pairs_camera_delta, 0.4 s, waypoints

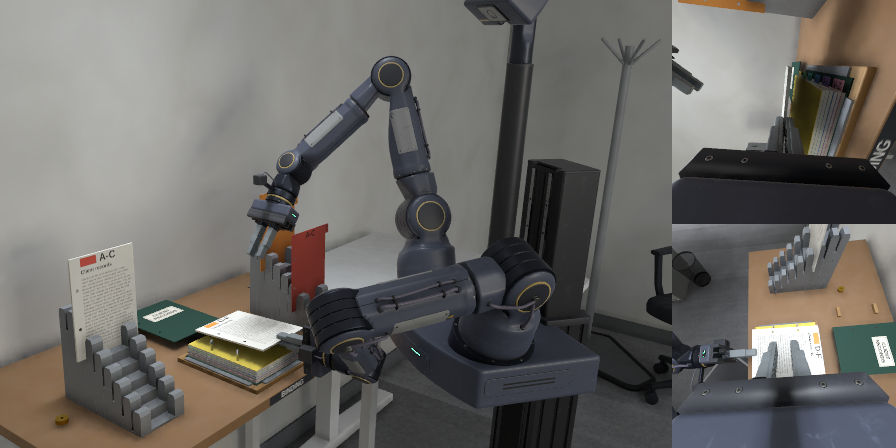R -183 64 1530, -37 89 -27, -82 -18 54, 18. L -120 262 1505, -83 -13 55, 1 97 24, 3. Base. Camera 746, 4 -96 -27

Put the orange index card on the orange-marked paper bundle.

R: position x=-2 y=-20 z=+5 rotation rx=-0.8 ry=-0.2 rz=+0.5 grip=-4 | L: position x=-4 y=+1 z=-5 rotation rx=+0.2 ry=-0.1 rz=+0.3 grip=-3 | base forward=+0 left=+0 turn_left=+0.0
